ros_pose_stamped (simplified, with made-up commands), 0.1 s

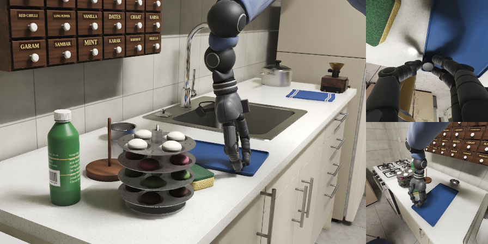R 435 -419 945, -24 5 -97, -21 -98 0, 21, tips 0 -22 176, 15 21 178, -15 21 178. Camera 501 608 1307, 7 -96 -25, -100 -9 4
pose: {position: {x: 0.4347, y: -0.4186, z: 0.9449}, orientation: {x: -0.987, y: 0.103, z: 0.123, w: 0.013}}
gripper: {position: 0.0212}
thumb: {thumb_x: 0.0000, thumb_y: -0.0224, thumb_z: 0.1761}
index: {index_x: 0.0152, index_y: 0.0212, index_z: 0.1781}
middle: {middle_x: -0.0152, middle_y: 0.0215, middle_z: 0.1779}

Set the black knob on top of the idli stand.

pose: {position: {x: 0.4358, y: -0.4170, z: 0.9612}, orientation: {x: -0.987, y: 0.103, z: 0.123, w: 0.013}}
gripper: {position: 0.0063}
thumb: {thumb_x: 0.0000, thumb_y: -0.0163, thumb_z: 0.1742}
index: {index_x: 0.0152, index_y: 0.0152, index_z: 0.1762}
middle: {middle_x: -0.0152, middle_y: 0.0168, middle_z: 0.1762}
